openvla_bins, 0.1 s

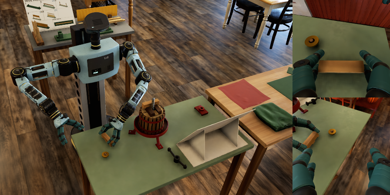R -419 214 1597, 62 77 13, -50 52 -69, 112, tips 19 -70 129, 19 70 129, -19 70 129, -19 -70 129. L -241 245 1705, -61 79 3, -63 -51 59, 78, tips 19 48 133, 19 -45 134, -19 -58 131, -19 59 131. Base. Camera 2046, 5 -78 -62

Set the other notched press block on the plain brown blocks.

128 128 128 128 128 128 255 128 128 128 128 128 128 128 128 128 128 128 128 130 120 121 127 123 125 177 128 128 128 128 128 128 128 128 128 128 128 128 128 128 128
